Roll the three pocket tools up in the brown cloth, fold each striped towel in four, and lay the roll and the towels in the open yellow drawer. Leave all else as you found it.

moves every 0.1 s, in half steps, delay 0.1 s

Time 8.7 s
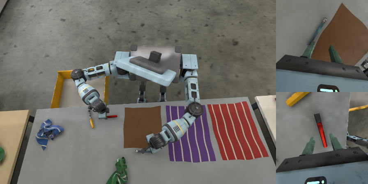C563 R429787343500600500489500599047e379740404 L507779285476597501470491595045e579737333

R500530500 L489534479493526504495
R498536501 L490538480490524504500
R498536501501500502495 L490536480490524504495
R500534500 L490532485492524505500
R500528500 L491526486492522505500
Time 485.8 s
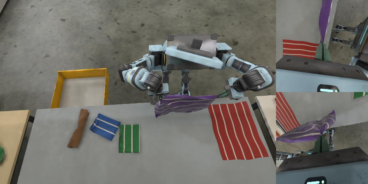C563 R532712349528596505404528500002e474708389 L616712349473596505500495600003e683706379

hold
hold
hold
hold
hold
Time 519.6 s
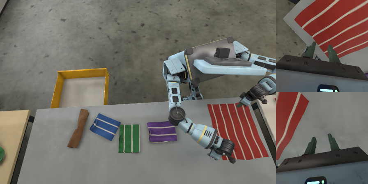C563 R618781278498600499449498414039e556734324 L675777361498600499436498423041e742725397

R545508493499472498500 L418518497500464500500
R542512495500474500500 L421518498500464500500
R541508493500474500500 L423516498500464500500
R539508494502472499500 L428516498500466500500
R537508495502472499500 L432514498502466499500
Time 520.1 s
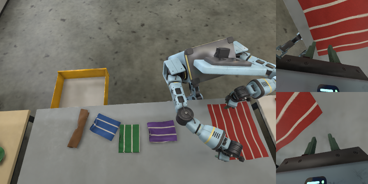C563 R629783277499600499473499404039e569735325 L654782360499600499465499406041e727723381

R533508496500472500500 L438514499502464499500e444488464
R528506496499474498503 L445512499500464500500e449490471
R521504496499480498500 L460508499500472500500e461484482
R515504498500484500500 L469506500500480500500e465464493
R512502497500486500500 L474504504500484500500e449406513
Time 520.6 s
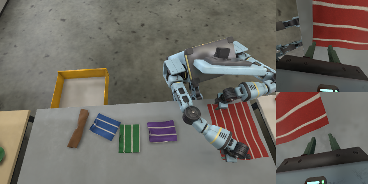C563 R637785276500600500496500400042e578736326 L640785360500600500494500400041e713718375

R511502498500488500500 L481502500500484500500e438372532
R504500500500492500500 L492500495498488501500e456414528
Le487470513
R502500499 L502500499
hold
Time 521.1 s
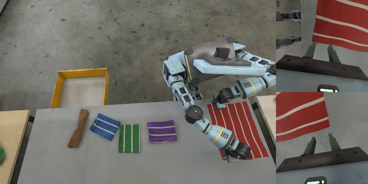C563 R639785276500600500504500400042e581736327 L636785360500600500504500400041e704700379

R503504501 L498504501
R516522499500496500500 L499522506500504500500
R529540498500492500500 L499540510500506500500
R532548499500492500500 L497546511500506500500e487512487
R526542500500494500500 L498542508500506500500e480502491
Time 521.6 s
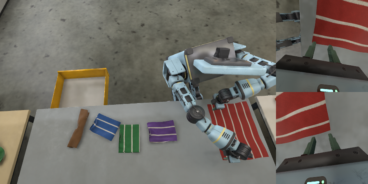C563 R643791276500600501507501400042e588740329 L636791361500600500501500400041e703703377

R513532501 L498532504e478496495
R504524500 L498522501e485494498
R499518498 L500516500e487496499
R500514500 L500512500e490496499
R499510498 L500510500e493496500
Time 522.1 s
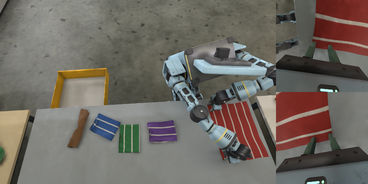C563 R646799276500600501509501400042e591744330 L636798362500600500498500400041e699702376

R500508500 L500508500e493498500
R500506500
R500506500500498500497
hold
R500506500500500500500
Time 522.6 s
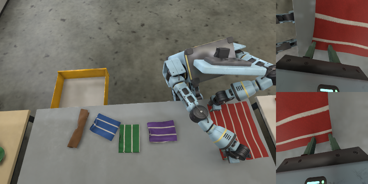C563 R646799276500600500510500400040e591744330 L636800362500600500498500400041e698701376

hold
hold
L500504500
R500504500500500500495 L500504500500500500494
L499504498
R498504501500500500493 L501504497500500500490
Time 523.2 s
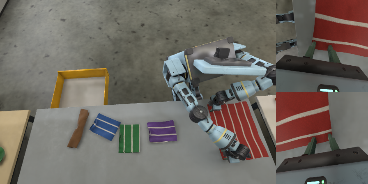C563 R646799276500600500510500400035e590744330 L636800362500600500498500400035e698701376

R499506503 L500504496
R499506506500500500494 L501504494502500499492
R500506507 L500504493
R500506507500500500494 L501504490500500500494
R499506510 L501504490
